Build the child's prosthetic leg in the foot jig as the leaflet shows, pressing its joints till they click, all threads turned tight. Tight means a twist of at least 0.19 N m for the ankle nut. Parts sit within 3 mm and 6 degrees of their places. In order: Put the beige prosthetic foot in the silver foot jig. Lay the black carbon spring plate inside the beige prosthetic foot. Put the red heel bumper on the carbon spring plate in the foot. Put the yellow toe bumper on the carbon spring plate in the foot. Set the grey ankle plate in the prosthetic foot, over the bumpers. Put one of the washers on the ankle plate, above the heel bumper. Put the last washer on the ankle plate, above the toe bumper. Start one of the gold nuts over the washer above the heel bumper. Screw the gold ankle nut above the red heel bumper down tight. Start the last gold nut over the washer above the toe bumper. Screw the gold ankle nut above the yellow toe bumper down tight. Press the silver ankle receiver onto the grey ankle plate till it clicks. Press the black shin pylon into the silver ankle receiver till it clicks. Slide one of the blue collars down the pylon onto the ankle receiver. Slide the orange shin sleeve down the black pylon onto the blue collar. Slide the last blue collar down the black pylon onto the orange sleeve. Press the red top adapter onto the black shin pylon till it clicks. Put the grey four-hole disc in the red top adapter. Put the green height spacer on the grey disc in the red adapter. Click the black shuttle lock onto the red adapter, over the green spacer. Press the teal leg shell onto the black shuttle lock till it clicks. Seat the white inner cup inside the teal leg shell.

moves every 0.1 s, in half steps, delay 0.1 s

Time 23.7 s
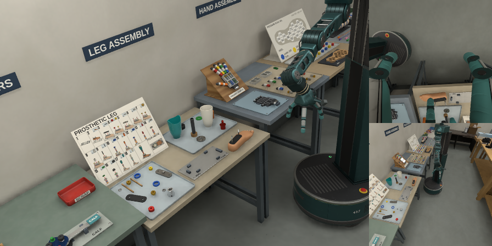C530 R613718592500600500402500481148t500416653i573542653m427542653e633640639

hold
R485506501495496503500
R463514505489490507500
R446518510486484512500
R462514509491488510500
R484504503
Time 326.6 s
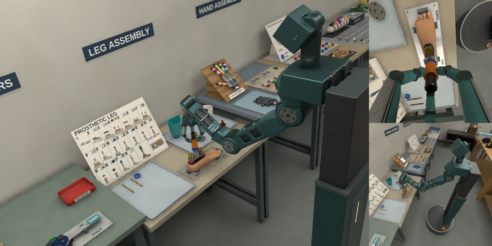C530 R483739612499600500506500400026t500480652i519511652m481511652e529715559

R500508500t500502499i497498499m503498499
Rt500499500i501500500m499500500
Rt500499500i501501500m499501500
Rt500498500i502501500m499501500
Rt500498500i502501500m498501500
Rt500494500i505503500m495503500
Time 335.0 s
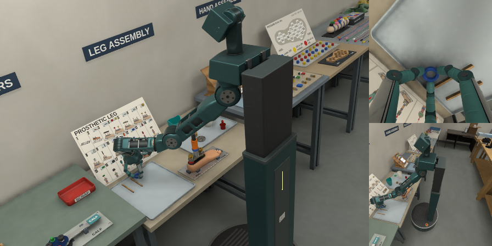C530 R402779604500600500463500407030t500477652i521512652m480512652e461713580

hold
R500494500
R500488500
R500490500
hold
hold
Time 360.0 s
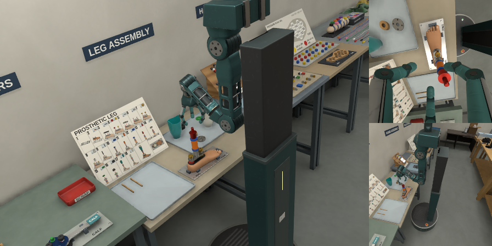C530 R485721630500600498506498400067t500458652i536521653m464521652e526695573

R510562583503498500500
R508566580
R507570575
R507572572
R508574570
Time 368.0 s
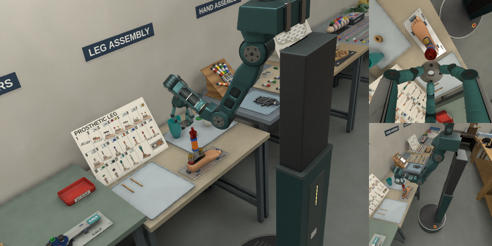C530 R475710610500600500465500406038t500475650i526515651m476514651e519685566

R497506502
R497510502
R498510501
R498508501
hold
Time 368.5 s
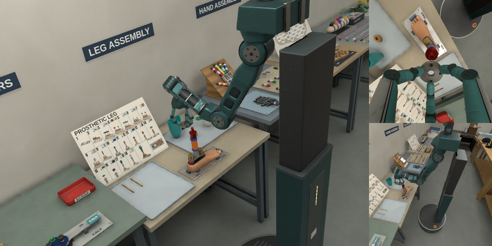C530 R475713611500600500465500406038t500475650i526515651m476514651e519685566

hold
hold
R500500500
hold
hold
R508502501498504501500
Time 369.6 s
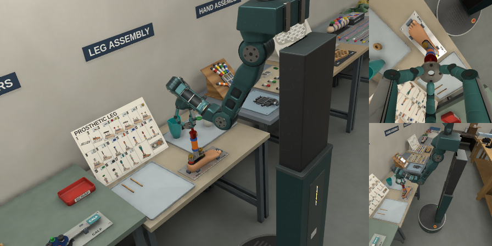C530 R481715611499600499451499413038t500475650i526515651m476514651e523687565

R508512501499506498500
R503516500
R500516500
R500512500
R500506500
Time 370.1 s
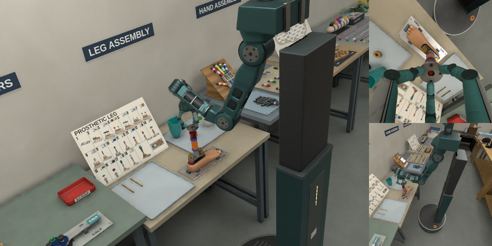C530 R482719612500600499448499415038t500475650i526515651m476514651e524688565

hold
hold
R500506500
R500510500
R500514500
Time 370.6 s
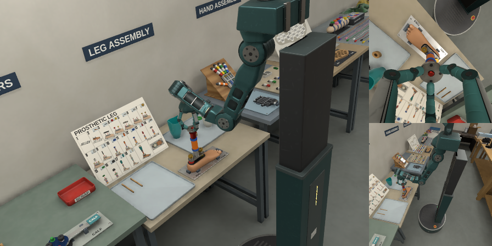C530 R482720612500600499448499415038t500475650i526515651m476514651e525688565

R500516500
R500514500
R500512500m524486487
Rt500510496i482490492m517490492
Rt500496501i496498499m502499499
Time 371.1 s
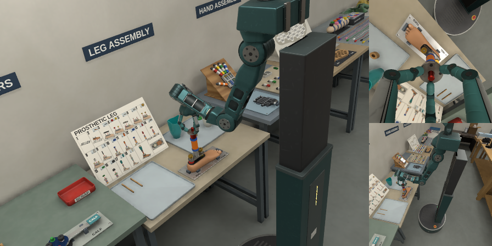C530 R482724612500600499448499415038t500475650i526515651m476514651e526688564

R500502500t500487502i507504501m491505501
Rt500484503i509505502m489506502
Rt500484502i510506502m489506502
R500500500t500494501i505503501m495503501
Rt500500499i501501500m499501500
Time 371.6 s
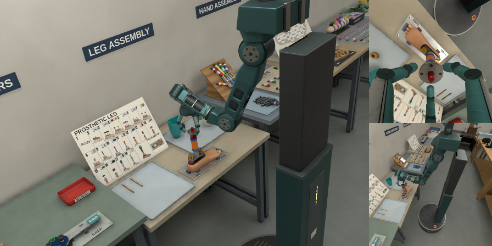C530 R482724612500600499448499415064t500459653i535520653m465520653e526688564

Rt500502500
Rt500502500
hold
Ri499500500
hold
R500498500501500502500
R500484500504500505500
R503468500505500506500t500503500i497498500m502499500
R505456504505500506500t500504499i495497499m505497499
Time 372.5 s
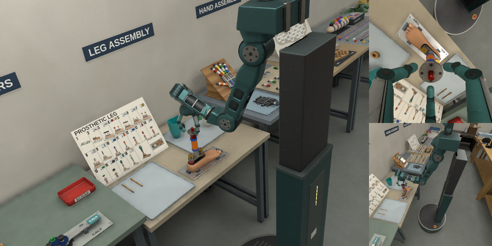C530 R482721612497600501448499415062t500461653i534520653m466520652e526689564

R508452514504498505500t500512497i485492496m515492496
R518460539503494500500t500503499i496498499m503498499
R529474564499492496500t500498501i503502501m497502501
R537482580495490494500t500494502
R542484591495488494500
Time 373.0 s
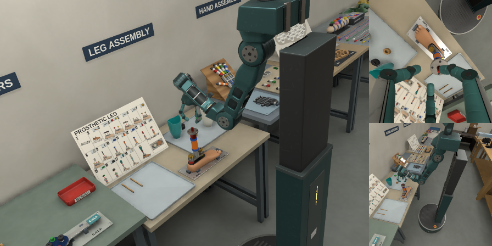C530 R487711622497600502452500412051t500466652i529516652m471517652e525686571

R545482594496486495500
R544478593499486498500
R542476591500486500500
R544474590502488499500
R544472590502488499500
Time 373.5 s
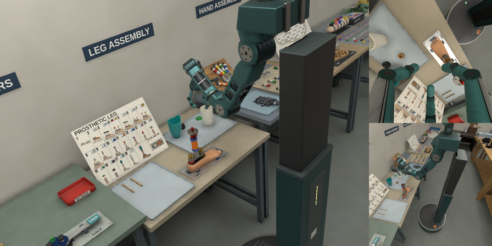C530 R499706647500600498464498407056t500464653i531518653m468518652e527680587

R542470591503486500500
R542470591501486502500
R544472590501488502500
R544472590503488500500
R544470590503486500500
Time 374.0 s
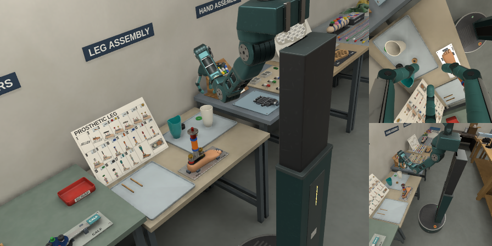C530 R512698672499600498476498403056t500464653i531518653m468518652e531669604

R544470590502486499500
R541470590502488499500
R538472582501488502500
R533476573501490502500
R525484552503494500500
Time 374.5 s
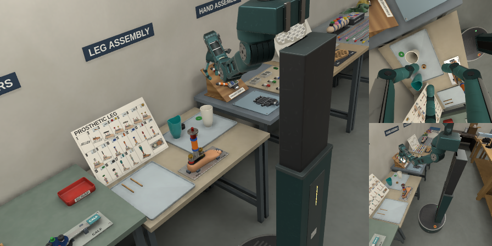C530 R523690696500600498488498401056t500464653i531518653m468518652e537650620

R514490532503496500500
R505496514
hold
R499500498
hold
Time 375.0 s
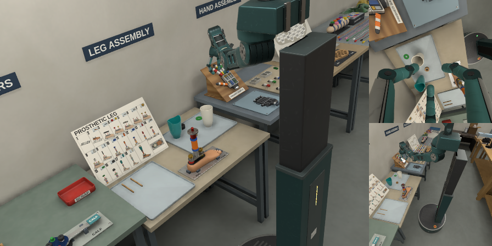C530 R526688703500600499490499400056t500464653i531518653m468518652e538645622

B501500500
B508500500
B520500500
B534500500
B545500500
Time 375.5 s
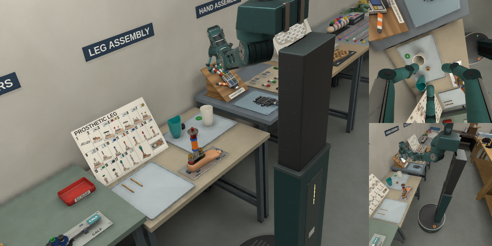C530 R523687705499600500490500400056t500464653i531518653m468518652e532646628

B554500500
B559500500
B560500499
B557500499
B550500499
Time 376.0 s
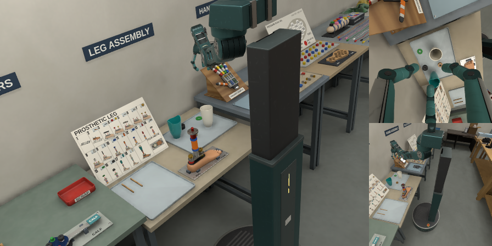C530 R500689728500600499490499400056t500464653i531518653m468518652e510645650

B541500500
B529500500
B515500500
hold
hold
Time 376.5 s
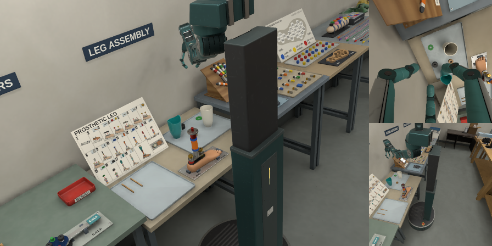C530 R488689741500600499490499400056t500464653i531518653m468518652e500645660

hold
hold
hold
hold
hold
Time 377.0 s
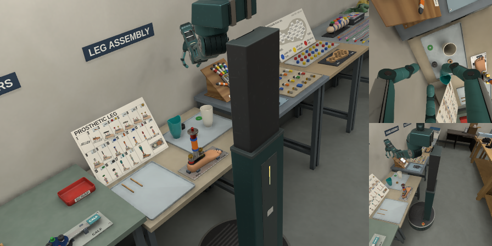C530 R489688740500600499490499400056t500464653i531518653m468518652e500645659

hold
hold
R502502499
R498510501e500510500
R498520501e500518500
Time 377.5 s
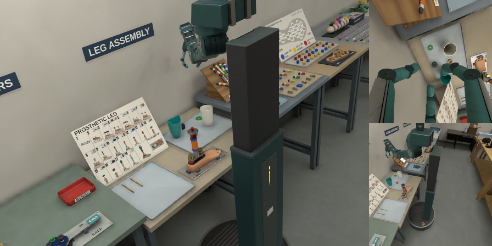C530 R489689739500600500490500400056t500464653i531518653m468518652e500646659

R498526501e500526500
R500532500e500534500
R502540499e500540500
R500546500e500542500
R500552500e500544497
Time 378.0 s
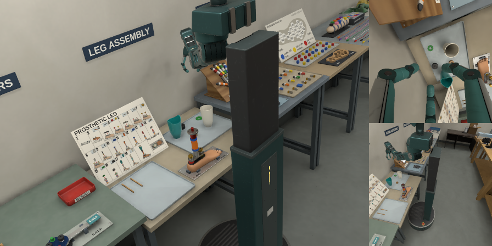C530 R489698739500600499490499400056t500464653i531518653m468518652e500656659

R500544500e500542500
R500540500e500540500
R500538500e500540500
R499536498e500540500
R499538498e500540500
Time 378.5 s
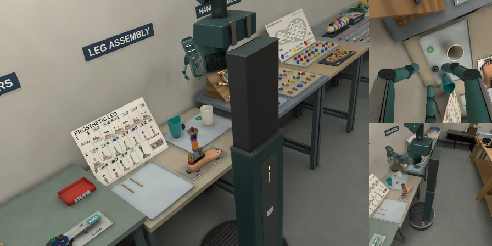C530 R489710739500600499490499400056t500464653i531518653m468518652e500667659

R500538500e500538500
R500538500e500538500
R500536500e500538500
R500536500e500538500
R500540500e500538500
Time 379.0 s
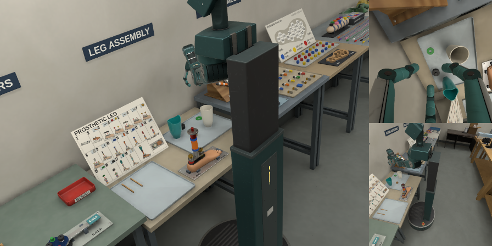C530 R489721739500600499490499400056t500464653i531518653m468518652e500678659

R500536500e500538500
R500538500e500540500
R500542500e500542500
R500542500e500540500
R500540500e500540500
